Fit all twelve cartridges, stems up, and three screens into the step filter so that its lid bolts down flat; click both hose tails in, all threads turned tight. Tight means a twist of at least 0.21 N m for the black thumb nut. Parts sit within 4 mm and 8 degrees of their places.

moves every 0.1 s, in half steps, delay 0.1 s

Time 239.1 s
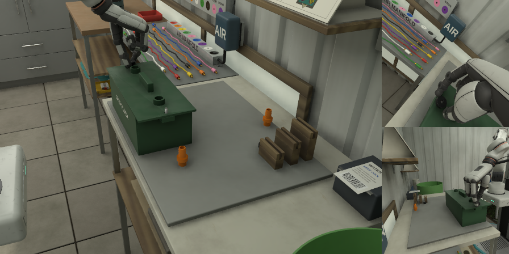C531 R452612541500600500588500547001t502551677i541584678m509563599r486559588l469558579e384513432

Rt509506500i494491498
Rt509504500
Rt510504499i495492497
Rt510505498i493492496
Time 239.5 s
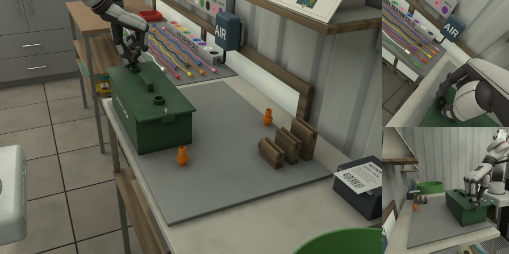C531 R452612541500600500588500547001t507552677i538584679m509563599r486559588l469558579e385513432

Rt511505498i492492496
Rt512506497i492492496
Rt512507497i493491496
Rt511509497i494490497
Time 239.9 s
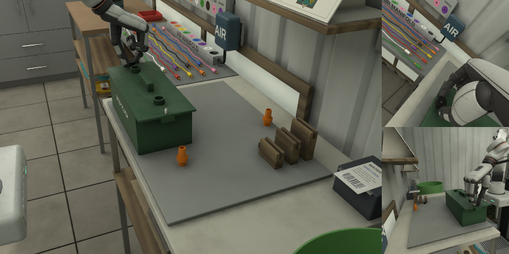C531 R452612541500600500588500547008t514547677i529588678m509563599r486559588l469558579e385513432

Rt509510497i496490497
Rt503498500i497501500
Rt501495500i499504500
Rt500495500i500505500
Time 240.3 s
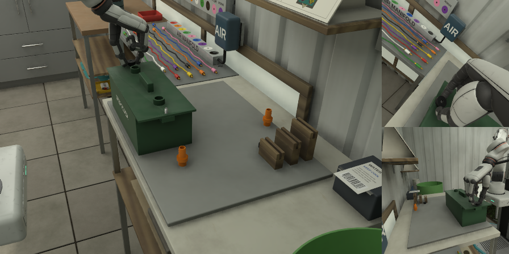C531 R452612541500600500588500547012t521543677i522590678m509563599r486559588l469558579e385513432

Rt495497500i504503500
Rt488501500i511499500
Rt483507500i516494500
Rt485510500i515491500
